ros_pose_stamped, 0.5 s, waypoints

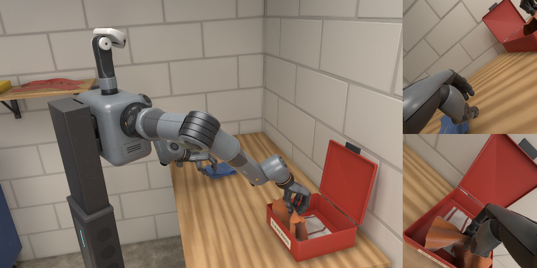R 443 -568 136, -5 2 -100, 90 -43 -6, 2, tips 11 30 123, 23 47 124, 6 49 125, -13 49 121. L 454 -82 105, 37 -20 -91, -81 41 -42, 25, tips 17 -26 123, 25 -67 124, 6 -67 124, -14 -67 121. Base. Camera -415 -1124 844, 58 73 -37, 77 -64 -6
right_pose: {position: {x: 0.4431, y: -0.5682, z: 0.1362}, orientation: {x: -0.845, y: -0.534, z: 0.015, w: 0.024}}
right_gripper: {position: 0.0019}
right_thumb: {thumb_x: 0.0115, thumb_y: 0.0296, thumb_z: 0.1230}
right_index: {index_x: 0.0235, index_y: 0.0472, index_z: 0.1238}
right_middle: {middle_x: 0.0056, middle_y: 0.0488, middle_z: 0.1250}
right_ring: {ring_x: -0.0127, ring_y: 0.0487, ring_z: 0.1213}
left_pose: {position: {x: 0.4540, y: -0.0820, z: 0.1045}, orientation: {x: -0.511, y: 0.832, z: -0.187, w: 0.109}}
left_gripper: {position: 0.0246}
left_thumb: {thumb_x: 0.0174, thumb_y: -0.0261, thumb_z: 0.1233}
left_index: {index_x: 0.0254, index_y: -0.0673, index_z: 0.1244}
left_middle: {middle_x: 0.0056, middle_y: -0.0672, middle_z: 0.1244}
left_ring: {ring_x: -0.0144, ring_y: -0.0673, ring_z: 0.1213}
base: {forward: 0.0000, left: 0.0000, turn_left: 0.000}

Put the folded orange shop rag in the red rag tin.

right_pose: {position: {x: 0.5050, y: -0.5990, z: 0.0898}, orientation: {x: -0.843, y: -0.533, z: 0.039, w: 0.065}}
right_gripper: {position: 0.0000}
right_thumb: {thumb_x: 0.0224, thumb_y: 0.0711, thumb_z: 0.1032}
right_index: {index_x: 0.0216, index_y: 0.0249, index_z: 0.1117}
right_middle: {middle_x: 0.0056, middle_y: 0.0357, middle_z: 0.1176}
right_ring: {ring_x: -0.0118, ring_y: 0.0422, ring_z: 0.1180}
left_pose: {position: {x: 0.4542, y: -0.0817, z: 0.1043}, orientation: {x: -0.511, y: 0.832, z: -0.187, w: 0.109}}
left_gripper: {position: 0.0249}
left_thumb: {thumb_x: 0.0172, thumb_y: -0.0257, thumb_z: 0.1236}
left_index: {index_x: 0.0251, index_y: -0.0679, index_z: 0.1245}
left_middle: {middle_x: 0.0056, middle_y: -0.0670, middle_z: 0.1243}
left_ring: {ring_x: -0.0148, ring_y: -0.0673, ring_z: 0.1213}
